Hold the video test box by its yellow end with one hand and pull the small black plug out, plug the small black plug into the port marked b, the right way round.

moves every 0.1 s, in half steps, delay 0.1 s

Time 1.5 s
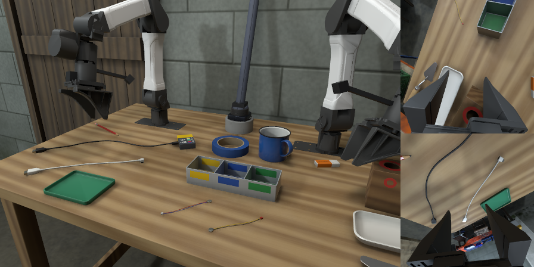C522 R424569448497592462568474431075 L572572379457589483521528594075

hold
R508502496501500496500 L490500503500512497500
R520504493504502488497 L475502507496530492500
R533504489506504482500 L456500512491554488500
R544504488509506477495 L436496520485578484500
R553502489511508471500 L428492526480594483500
R557496490511510471496 L427490535476604482500
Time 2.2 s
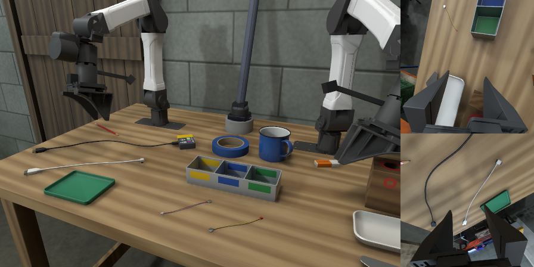C522 R428571447502594465566472430068 L565571381457589489543531585075

R558490493511512471500 L431490546476610482500
R559490494514514471497 L437494555476612482500
R560492497516514472500 L442498562475614484500
R560492497516516472497 L446500567475616484500
R560494500517516473500 L450502570475616487500
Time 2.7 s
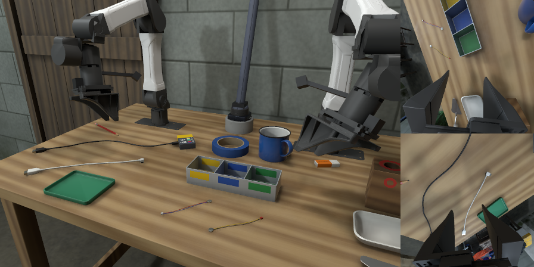C522 R436570446512595471558469425058 L552569389460592501584536541075

R559494501517516473496 L452502571474616488500
R557492500519516474500 L454504573476616489500
R557492500519516474497 L454504573474616491500
R558496506522516474500 L454504573476616492500
R560504512525516473497 L452506574475616494500
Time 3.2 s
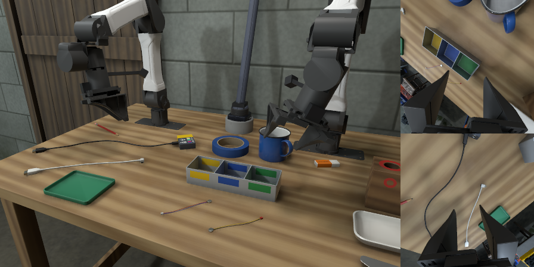C522 R444571447521595478550470419051 L542570401467594511592534480075

R562506516527516473500 L452506574474616495500
R560508517527518473496 L450506575475616497500
R560508517529518474500 L446506577475616497500
R559508518529518474497 L443506577477616498500
R559508518529518477500 L439506579476616499500
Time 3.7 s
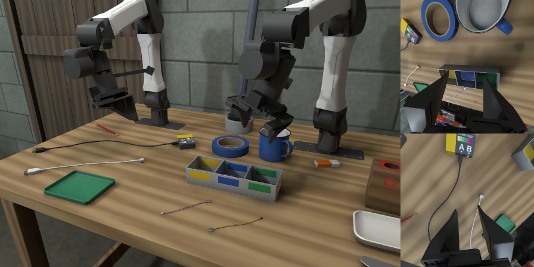C522 R452571448530594487541474412041 L532570416476596516562528427075

R559510521529516477496 L436506582477614501500
R556516519528516479500 L434506583477614501500
R552522514527516480497 L430508585479614502500
R549530511526516482500 L427510585479614502500
R546536512525516483497 L423516587479616502500
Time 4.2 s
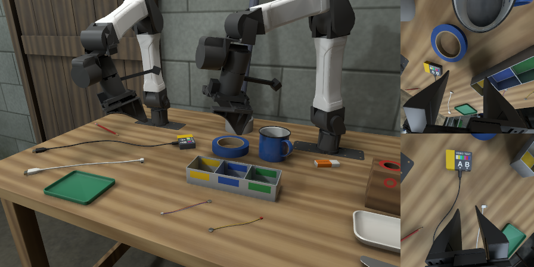C522 R459573450538593495533482407034 L520571432485597518506519402075

R543542512525516483500 L419522589480616503500
R542546511522514487496 L413528590480616503500
R537548507520514487500 L411536591483616502500
R535552506518512489497 L407544593483616502500
R532552507516512489500 L405552594483618502500
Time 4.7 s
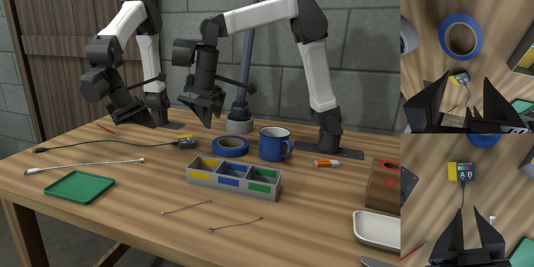C522 R465579453543590504527492404024 L506575449492598516448509415075

R531554505516512489497 L404560593483618502500
R528552506514512491500 L408564591483616502500
R526548505513510492500 L414562583485610504500
R523542502512510494500 L424554568486596502500
R520534500509508494500 L438542554489580502500
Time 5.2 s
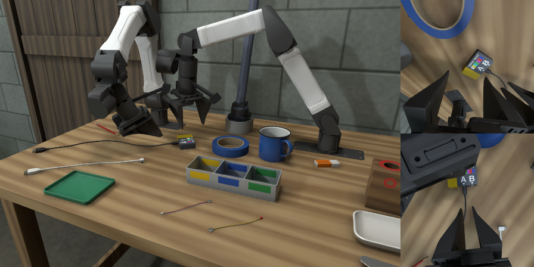C522 R469586455547588510522499402021 L490584465497599512409502458075

R517526498508508496500 L455528534490560500500
R514520498 L471518516
L486512505494526498500
hold
L500508497
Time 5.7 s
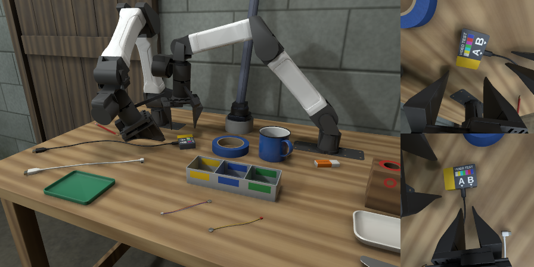C522 R470589455548587510520501402021 L485587470498600510402500480075

R510504500501502496500 L504516491496506492500
R514496501495504496500 L511530478494506488500
R517494500494504495500 L509542472495508486500
R520494503494506495500 L504554471494510488500
R522494501 L501562471496512489500
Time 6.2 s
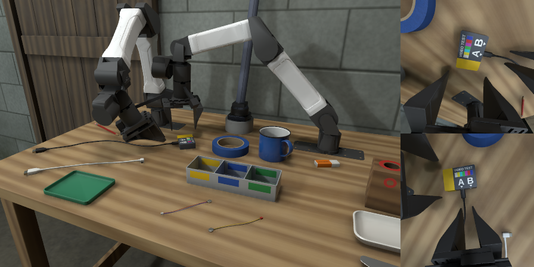C522 R471589455549587510519501402021 L485588468500600509401502483075

R523494499492508497500 L503568472494510491500
R523496499494508495500 L504568478
R524498501495508494500 L502564484496508495490
R524498501495510494500 L498552489
R523498499 L496540492497504498472
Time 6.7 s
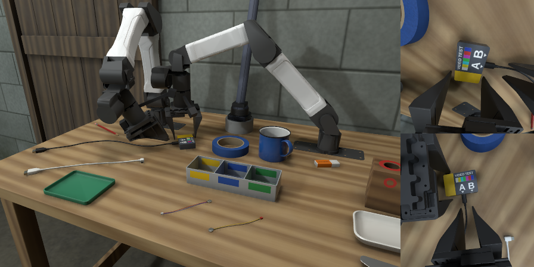C522 R474589456550586507516499401021 L486595466504600507401505487065

R523498499495508494500
R520498500494508495500 L496528492498502499460
R518498499 L496528492498502499490
R516498499495506496500 L496528492498502499490
R514496498 L496528492498502499490
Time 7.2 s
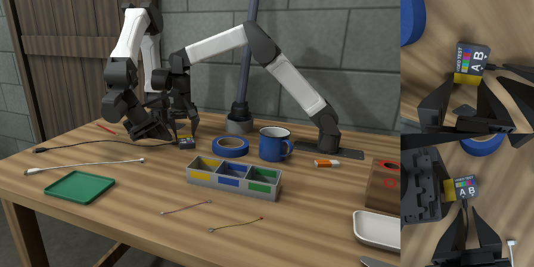C522 R476589457552585505513497401021 L486596466504600507401505487050

hold
hold
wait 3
R512502504 L502522497500502497500
R517508508 L507520500502502494500
R522520511502502497500 L509520502
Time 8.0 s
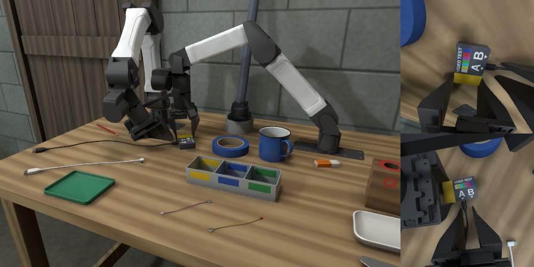C522 R477589457552585504512497401021 L486596466504600507401505487050

R524530515506502495500 L510522503
R520530510506502495500 L510524503503502492500
R518530506 L512528501
R515528504 L513530502
R513522502502502497495 L513532502503502490500
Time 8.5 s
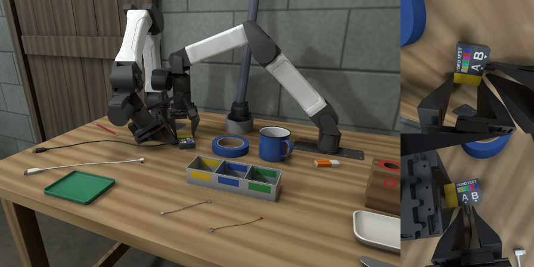C522 R479593459553585506512499401021 L486596466504600508401505487050

L515534504
R507510500501502498484 L515536504
R502504497500500500500 L515538504
R498500496497500500500 L516540505504500488500
R496498495
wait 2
R482504484493502510500 L541558508505498476500
R466506472488504516500 L569576511507496460500
R448510459482506524500 L616598519511490438500
R432512444476508532500 L664614524513482415500
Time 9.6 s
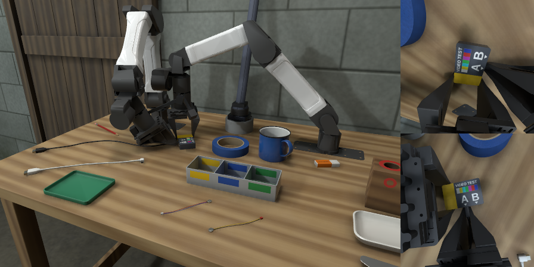C522 R479594459552585505512499401010 L486596466505600507401506487050

R414512431473510540500 L702614530513474395500
R405510427471510543500 L721610532512470387500
R430502453482504524500 L661602525510480416500
R462494477495498504500 L587588517509492452500
R500490480500494490500 L542564511506498475500
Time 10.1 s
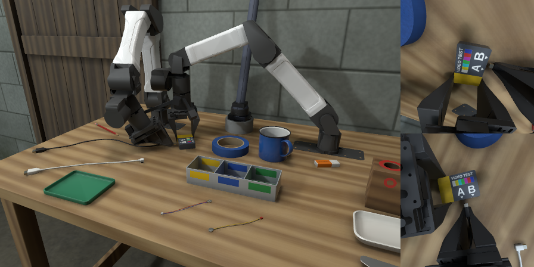C522 R472595454545589499508495400010 L488597466507599508401508486050

R536492492508490479500 L510542503503502490500
R544496491 L509540502502504491500
R539492484 L509540502502504491500
R532488487
R525488496499500494500
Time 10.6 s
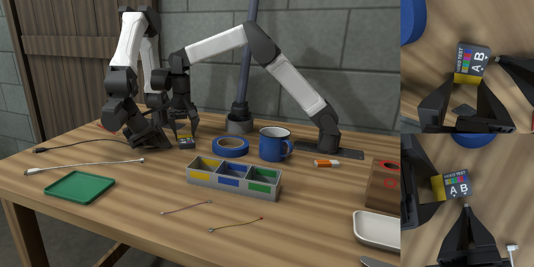C522 R476594453551586504512498401010 L486596466505599509401506486050

R517490500
hold
hold
hold
R512492501
R514492501498502496500
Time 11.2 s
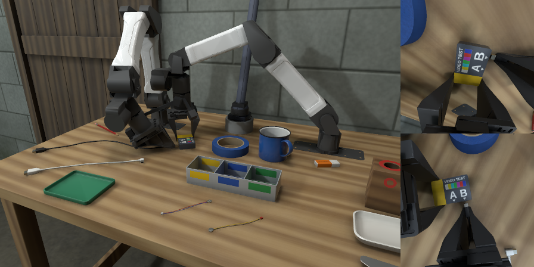C522 R478594453552585505512498401010 L486596466505599509401506486050

R517490500
R519490501499502494500
hold
hold
hold
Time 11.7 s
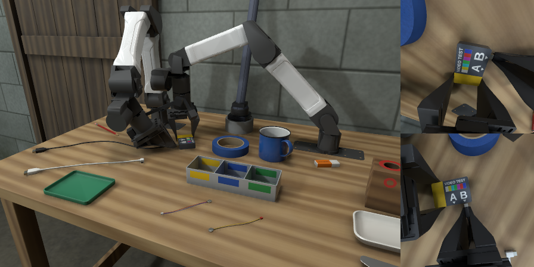C522 R479594453552585505512499401010 L486596466505599509401506486050

R515492506499500494500 L503542502500506493500
R519490511500500493500 L493544502501506498500
R525486516504500488500 L479550502500510503500
R535480523506500482500 L458556503502514511500
R561460532512500467500 L408556504501522533500
R586440541520502450500 L349552505500530557500
R603422549524502438500 L302532502496536579500
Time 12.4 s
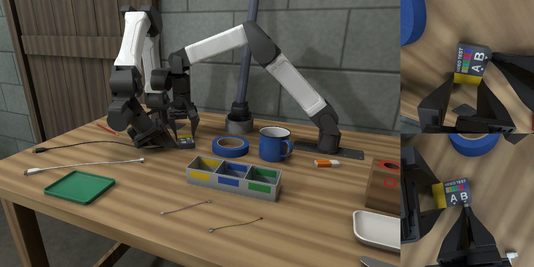C522 R480594454553585505512499401010 L486596466504600509401505486050

R617406554526504427500 L260514501493540597500
R617402554529504424500 L248506500492542601500
R617400554529504424500 L244504500491542603500
L245502498491542603500
R605406550527504430500 L264508499493540597500
R572438534517502453500 L348538500496530559500
R535472516507502478500 L444564501501516518500
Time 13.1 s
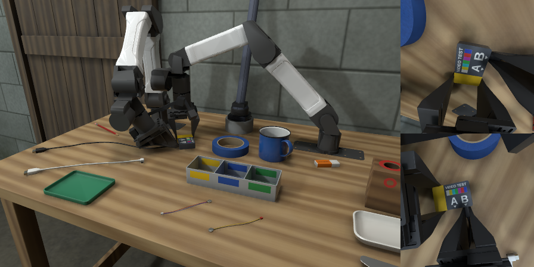C522 R480594454553585504511498401010 L486596466505600508401506487050

R500498500502500497500 L516564502502506487500
R471516489498500513500 L568560503501496466500
R468518486498500516500 L579558504501494461500
L572554504502494464500
R483510492500500507500 L542538501501498478500
R500502497499498502500 L512522497500500493500
R504500498498500499500 L504518498500502497500
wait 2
R501500498500500500514 L507518498498502496522
hold
L507518498
hold
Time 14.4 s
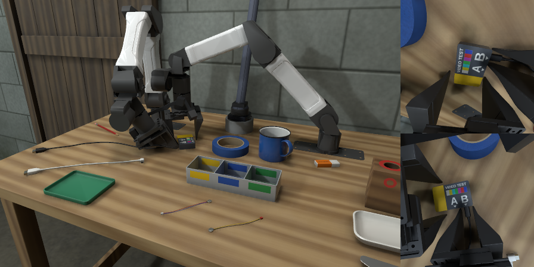C522 R480594454553585505511499401024 L486596466505600508401506487072

R500496497 L504510498500502497503
R492478494496500502500 L504478498500502500500
R482456491495500504500 L502444497501502506500
R473438490 L518426496500500503500
R465424487494498505506 L535416496500500500500
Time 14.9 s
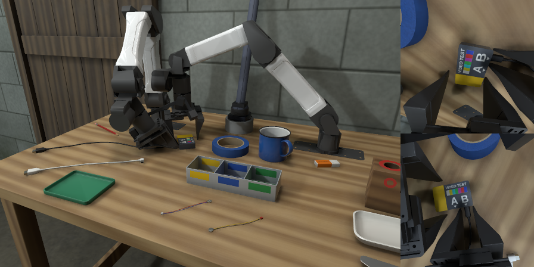C522 R480593454553585505511499401024 L487596466506599508401507487075

R455426487498498503500 L548404496500498503500
R450438493506496502508 L554402495
R448448499 L559416494501498506500
R447454501510496500507 L564436495500498503500
R453464503 L557456497500498503500
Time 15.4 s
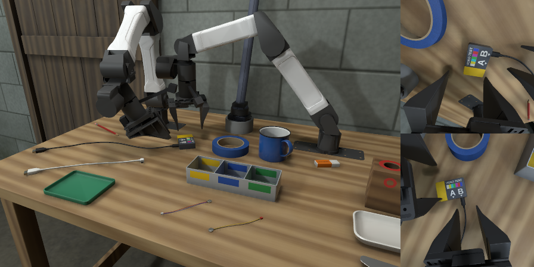C522 R473582450552586501509496401044 L493583465503600509401505487075

R461474506 L548468499
R471482509 L535476503
L520480503500500503500
hold
hold
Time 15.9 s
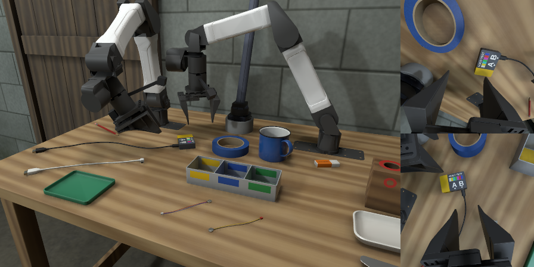C522 R468578450552585504510498401045 L499580464504600509401505487075

hold
hold
hold
hold
hold
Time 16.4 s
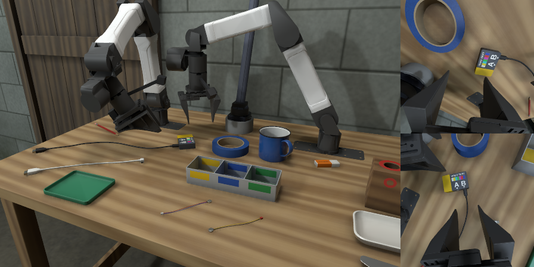C522 R468578450552585505511499401045 L499580464504600509401505487075

hold
R494500498
hold
hold
hold
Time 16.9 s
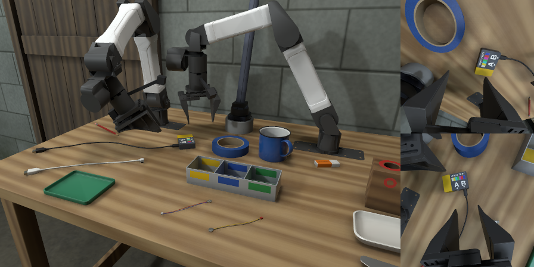C522 R468578450552585505511499401045 L499580464504600509401505487075

done
